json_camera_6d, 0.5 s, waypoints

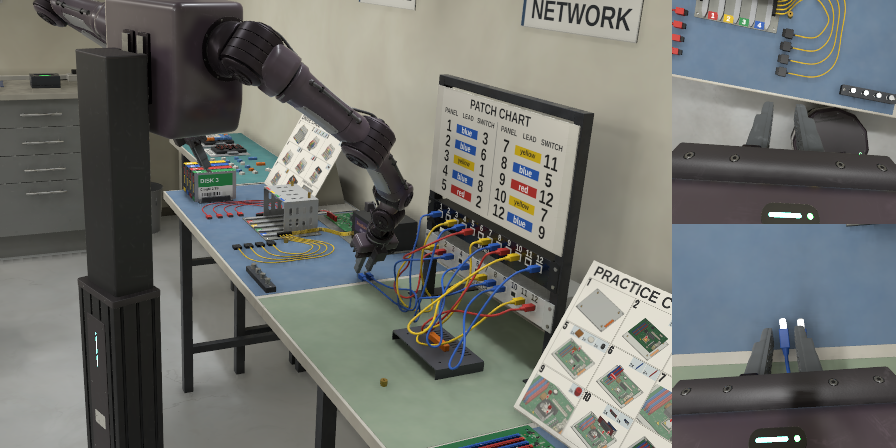R 73 113 2111, -27 65 71, 90 -10 43, 23. L -360 -168 2170, 33 80 50, 51 30 -81, 23. Base. Camera 805, 4 -95 -31
{"right": {"position": [0.073, 0.113, 2.111], "rotation": [-0.349, -0.753, 0.558, 0.898, -0.099, 0.429], "gripper": 0.023}, "left": {"position": [-0.360, -0.168, 2.170], "rotation": [0.797, -0.519, 0.308, 0.506, 0.295, -0.811], "gripper": 0.023}, "base": [0.000, 0.000, 0.000]}

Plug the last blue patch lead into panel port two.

{"right": {"position": [0.073, 0.132, 2.116], "rotation": [-0.345, -0.767, 0.541, 0.898, -0.102, 0.428], "gripper": 0.000}, "left": {"position": [-0.360, -0.168, 2.169], "rotation": [0.797, -0.519, 0.308, 0.506, 0.296, -0.810], "gripper": 0.023}, "base": [0.000, 0.000, 0.000]}
